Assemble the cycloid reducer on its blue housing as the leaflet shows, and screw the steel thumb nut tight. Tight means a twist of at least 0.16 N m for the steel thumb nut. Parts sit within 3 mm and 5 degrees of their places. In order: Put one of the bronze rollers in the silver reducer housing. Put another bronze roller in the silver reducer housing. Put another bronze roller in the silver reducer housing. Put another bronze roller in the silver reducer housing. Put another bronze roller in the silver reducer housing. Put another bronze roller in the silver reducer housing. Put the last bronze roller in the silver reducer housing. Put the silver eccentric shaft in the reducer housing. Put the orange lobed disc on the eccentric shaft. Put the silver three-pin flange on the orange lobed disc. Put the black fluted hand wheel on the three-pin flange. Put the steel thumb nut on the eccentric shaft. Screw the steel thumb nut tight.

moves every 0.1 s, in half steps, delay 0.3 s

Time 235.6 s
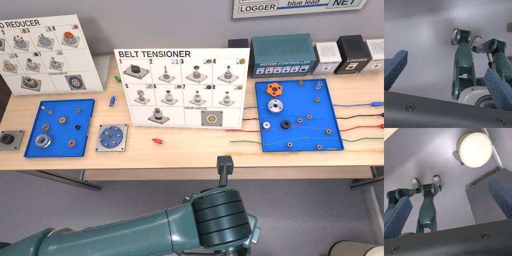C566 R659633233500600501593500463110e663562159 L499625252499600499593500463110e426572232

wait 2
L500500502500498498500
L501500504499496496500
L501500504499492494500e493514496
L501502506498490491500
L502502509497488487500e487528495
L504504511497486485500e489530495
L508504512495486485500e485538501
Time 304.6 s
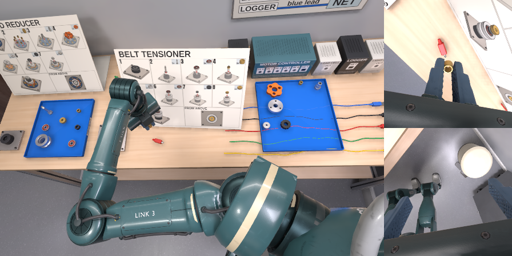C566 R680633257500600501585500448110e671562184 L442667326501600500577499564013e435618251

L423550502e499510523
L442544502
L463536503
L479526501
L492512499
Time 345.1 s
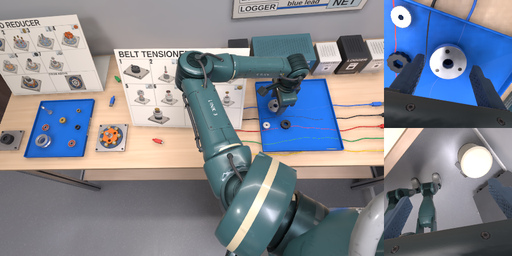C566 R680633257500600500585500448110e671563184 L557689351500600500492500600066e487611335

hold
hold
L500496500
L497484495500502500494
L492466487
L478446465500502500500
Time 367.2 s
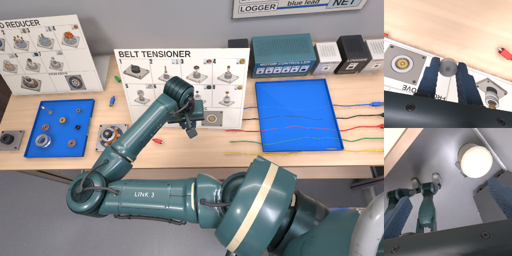C566 R680633257500600500585500448110e671563184 L475670325501600500401501487025e434615264

L403490502499422502500e502504473
L401490501499422502500e502504480
L401492501499422502500e502504488
L401494499499424502500e501506496
L395502499501422503500
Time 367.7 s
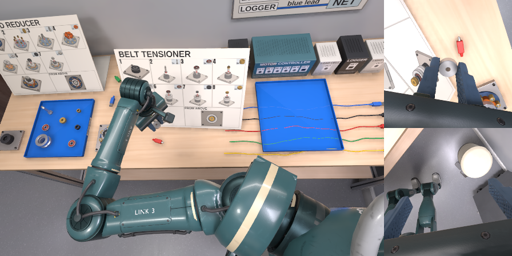C566 R680633257500600500585500448110e671563184 L448668326501600500437500423025e435617253

L391512500501424503500
L392522501500436500500e498502518
L398530502500450500500e498508531
L413532503499468502500e499504529
L430530502501484503500e498500527
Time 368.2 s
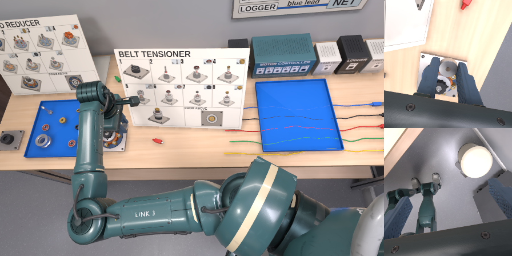C566 R680633257500600501585500448110e671563184 L419669326500600500504500400025e435618252

L453528501501494503500e499506521
L476522503
L491512503
hold
hold
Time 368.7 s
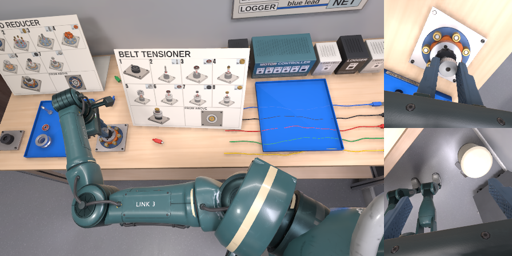C566 R680633257500600501585500448110e671563184 L400677326500600500526500404025e435619259

hold
L500504500
L500506500498500499500
L502506501
L502506501
L500506500
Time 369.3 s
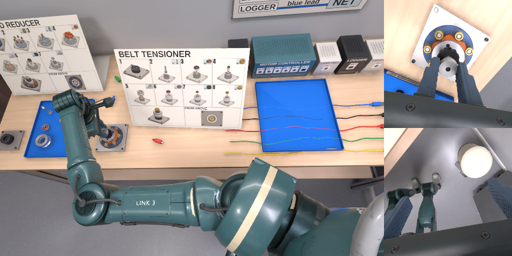C566 R680633257500600500585500448110e671563184 L400678326500600500526500403025e435620260

L500504500
L500502500
hold
hold
L500504500500542500500
L500504500500586500500e501498498
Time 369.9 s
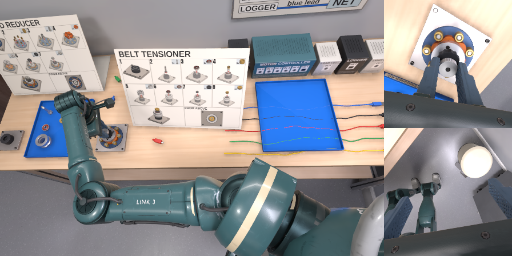C566 R680633257500600500585500448110e671563184 L400680326500600500526500403025e435620261

L500504500500604500500
L500504500500604500500
L500504500500604500500e498494499
L500504500500606500500
L500504500500604500500e501500496
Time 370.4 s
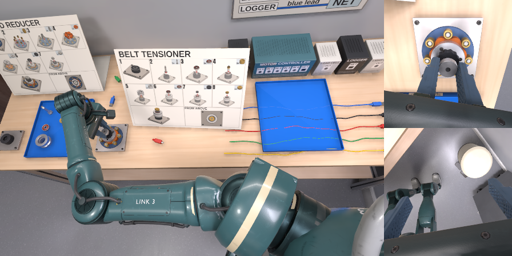C566 R680633257500600501585500448110e671562184 L400680326500600500467500406025e435619261

L500502500500604500500
L500502500500602500500
L500504500500604500500e501500498
L500504500500604500500
L500504500498604499500
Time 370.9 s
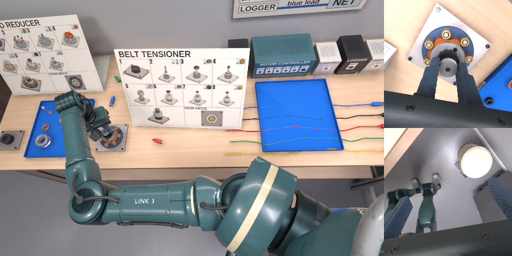C566 R680633257500600501585500448110e671563184 L400680326500600500401500483025e434616260

L500504500498604499500e499496502
L500504500500604500500
L500502500500602500500e501502498
L500504500498602499500
L500504500498602499500
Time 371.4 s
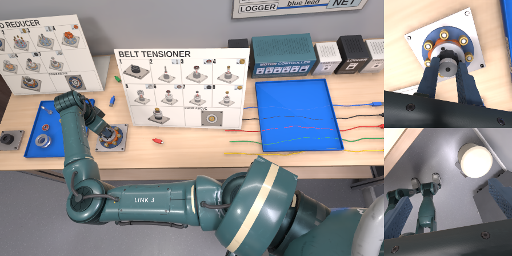C566 R680634257500600500585500448110e671563184 L400680326500600500424500565025e434616261

L500504500500604500500e500498500
L500502500498602499500
L500502500498602499500e499498504
L500502500500602500500
L500502500500596500500e500502500
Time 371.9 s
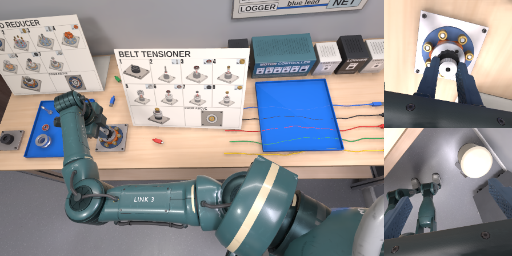C566 R680633257500600500585500448110e671563184 L400680326500600500511500599025e434615261

L500502500500560500500
L500502500500522500500
hold
hold
L500504500500498500510
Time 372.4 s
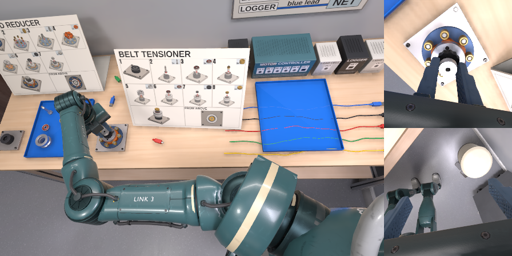C566 R680633257500600501585500448110e671563184 L400680326500600500575500566025e434614261

L500504500500498500507
L500502500
L500498500500500500500
L500498500500492500500
L500500500500456500500
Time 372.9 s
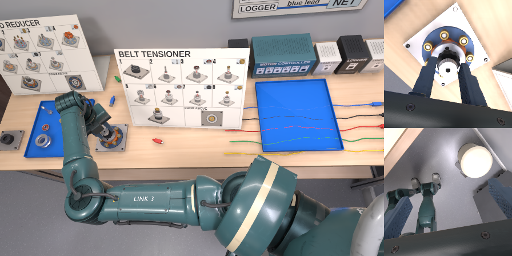C566 R680633257500600500585500448110e671563184 L400681326500600500575500566032e434614261

L500500500500416500500e499504502
L500500500500396500500
L500500500500394500500e500502500
L500500500500392500500
L499500502500394500500e503506497
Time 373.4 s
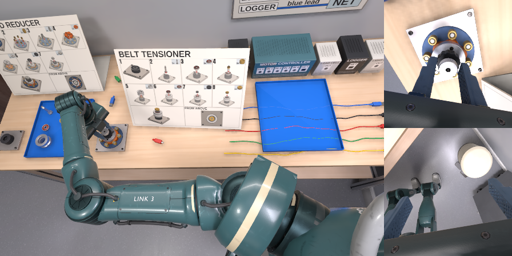C566 R680633257500600500585500448110e671563184 L400680326500600500542500591032e434614261

L500500500500392500500
L500500500500392500500e500504500
L500500500500392500500
L500500500500394500500e503510497
L500500500499392502500
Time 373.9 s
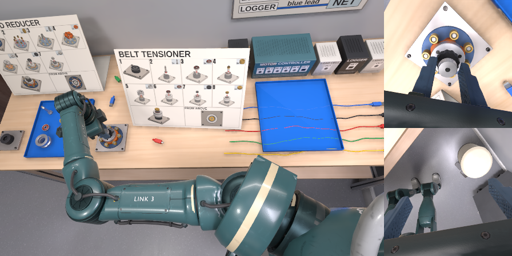C566 R680633257500600500585500448110e671563184 L400680326500600500445501583032e434615261

L500500500499394502500
L500500500502394501500e499504496
L500500500502394501500e501512496
L501500498500392500500
L500500500500394500500e502508501
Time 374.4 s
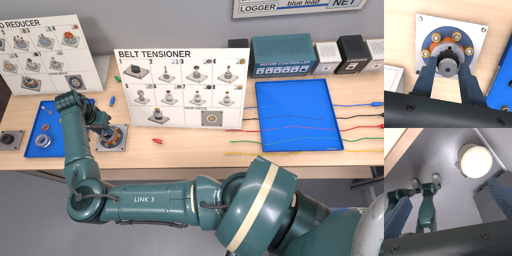C566 R680633257500600500585500448110e671562184 L400680326500600499400500498032e434616261

L500500500500394500500
L500500500500394500500
L500500500500392500500e503510499
L500500500500392500500
L500500500500392500500
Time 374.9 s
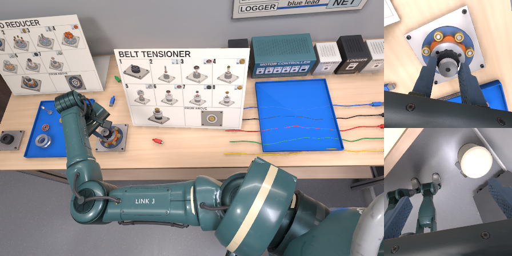C566 R680633257500600500585500448110e671563184 L400680326500600500457500410032e434618260

L500500500500394500500e502508501
L500500500500394500500
L500500500500392500500e502510501
L500500500500394500500
L502498501500394500500e501510503
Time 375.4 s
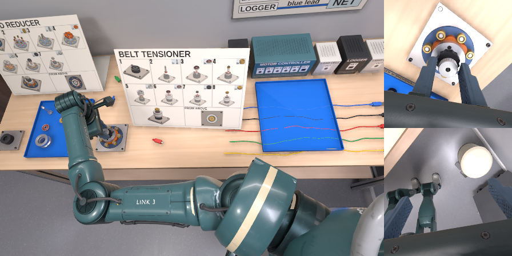C566 R680633257500600501585500448110e671563184 L400680326500600500546500411032e435620261

L502498501500396500500
L500500500500402500500e504514501
L500500500500438500500
L500500500500478500500
hold
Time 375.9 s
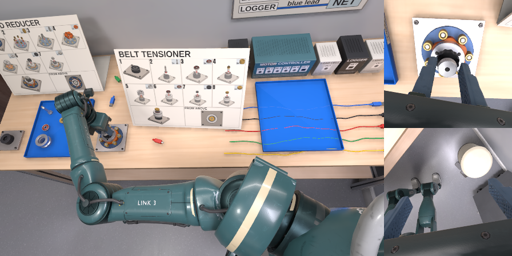C566 R680633257500600500585500448110e671563184 L400680326500600500599500490032e435622261

L500500500500500500468
hold
hold
hold
L500500500500508500500
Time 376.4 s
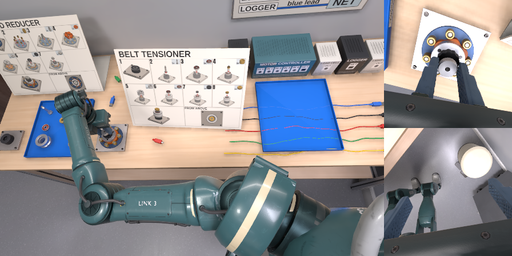C566 R680633257500600500585500448110e671563184 L400680326500600500600500509025e436624261

L500500500500546500500
L500500500500586500500e498494499
L500500500500604500500
L500500500500606500500
L500500500498606499500e500492500
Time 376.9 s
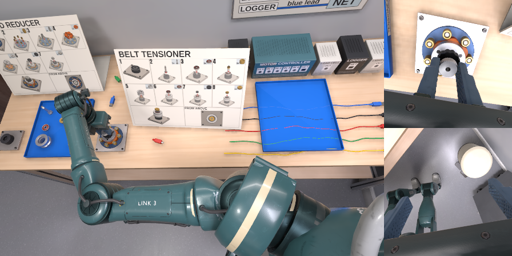C566 R680633257500600500585500448110e671563184 L400680326500600500599500485024e435623261

L500500500498606499500
L500500500500608500500
L500500500500608500500e498492499
L500500500498606499500
L500500500500606500500e497494501
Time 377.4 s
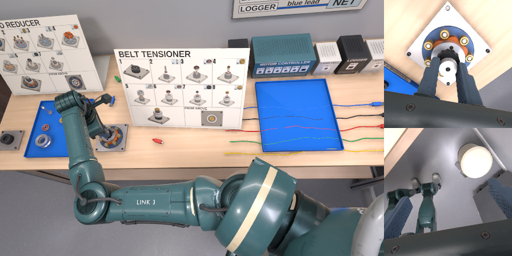C566 R680633257500600501585500448110e671563184 L400680326500600500541500409024e435620261

L500500500500608500500
L500500500500608500500e501498498
L500500500500608500500
L500500500500606500500
L500500500500608500500e501498498
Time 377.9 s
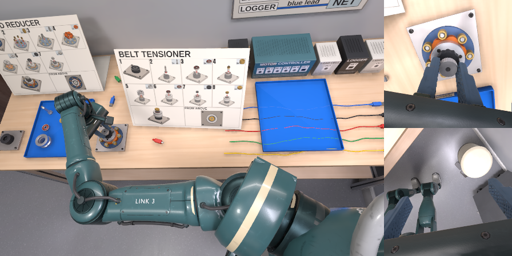C566 R680633257500600500585500448110e671563184 L400680326500600500444500417024e434618260

L500500500500608500500
L500500500500606500500
L500500500499608502500e497494501
L500500500500606500500
L500500500500608500500e500500500
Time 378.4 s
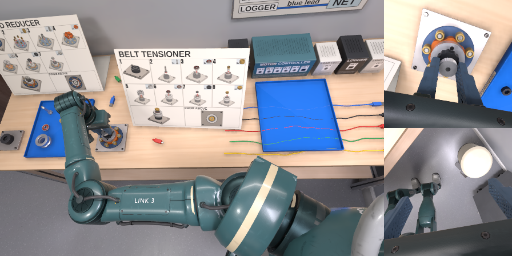C566 R680633257500600500585500448110e671563184 L400680326500600500401500513024e434616260

L500500500500606500500
L500500500500608500500e499498502
L500500500499608502500
L500500500500608500500e500498500
L500500500500606500500
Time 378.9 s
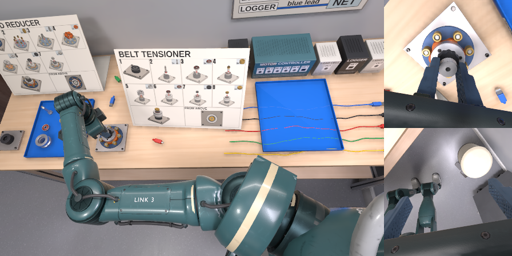C566 R680633257500600501585500448110e671563184 L400680326500600500449500586024e434615261

L500500500500606500500e499498502
L500500500500606500500
L500500500500600500500e499498502
L500500500500562500500
L500500500500522500500
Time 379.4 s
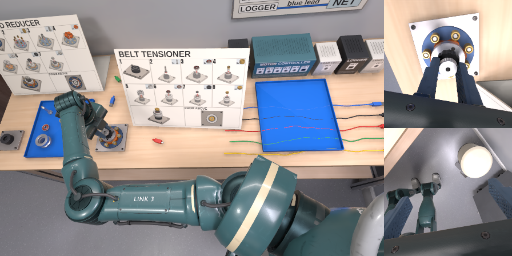C566 R680633257500600500585500448110e671563184 L400680326500600500546500589024e434614261

hold
hold
L500500500500500500510
L500500500500500500507
hold
hold
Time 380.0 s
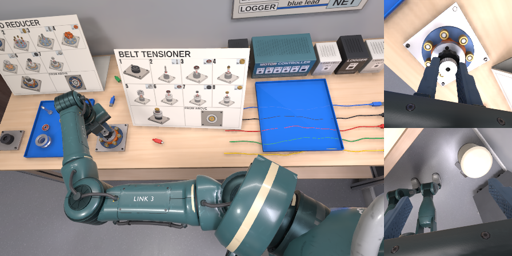C566 R680633257500600500585500448110e671563184 L400680326500600500576500566024e434614261

L500500500500476500500
L500500500500432500500e500504500
L502500501500400500500
L500500500500390500500e500504500
L500500500500390500500
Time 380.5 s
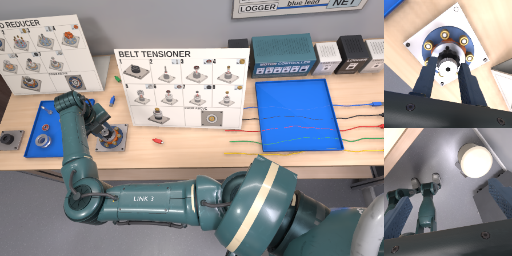C566 R680633257500600500585500448110e671563184 L400680326500600500571500571031e434614261

L500500500500388500500e499504502
L500500500500388500500
L500500500500390500500e503510499
L500500500500390500500
L500502500500390500500
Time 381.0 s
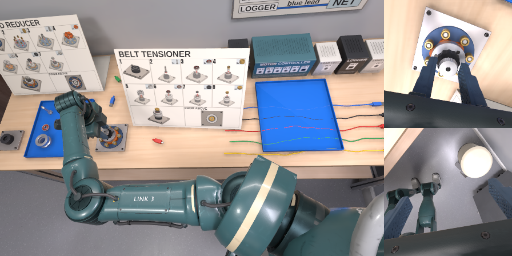C566 R680633257500600500585500448110e671563184 L400680326500600500479500598031e434615261

L500502500499390502500e501506498
L500500500500388500500
L500498500500390500500e500506500
L498498499500392500500
L500500500499390502500e503510499
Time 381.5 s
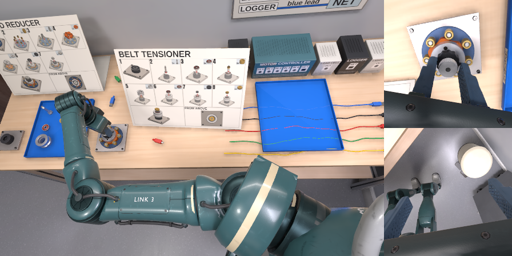C566 R680633257500600500585500448110e671563184 L400680327500600500405500531031e434616261

L500500500499388502500
L502502501502388501500
L501502498500390500500e500506500
L501500498500390500500
L500500500500390500500e502510501
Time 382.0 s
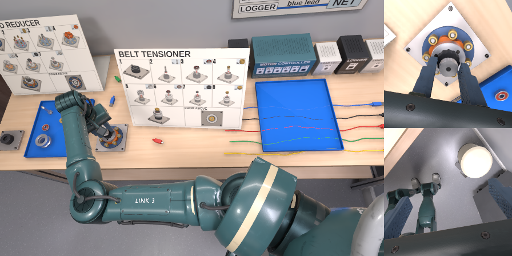C566 R680633257500600501585500448110e671563184 L400680327500600500425500434031e434618261

L500500500500390500500
L500500500500390500500e502510501
L500500500500414500500
L500500500500460500500
hold
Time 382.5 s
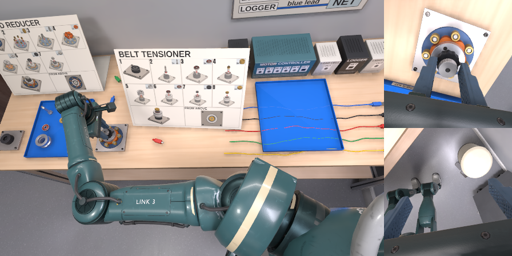C566 R680633257500600501585500448110e671563184 L400680326500600500519500402031e435619260

hold
L500500500500500500468
hold
hold
hold
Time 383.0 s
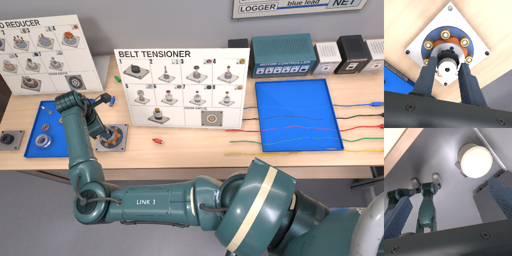C566 R680633257500600500585500448110e671563184 L400680326500600499555499416030e435620261

L500500500500526500500
L500500500500570500500e500498500
L500500500500600500500
L500500500500608500500e497492501
L500500500500610500500
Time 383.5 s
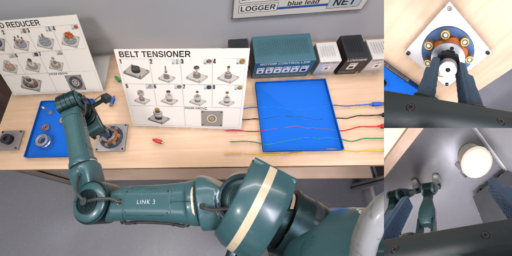C566 R680633257500600500585500448110e671563184 L400680326500600500549500413024e435620261

L500500500500610500500e497494501
L500500500500610500500
L500500500500610500500e501498498
L500500500500612500500
L500500500500610500500e500496500
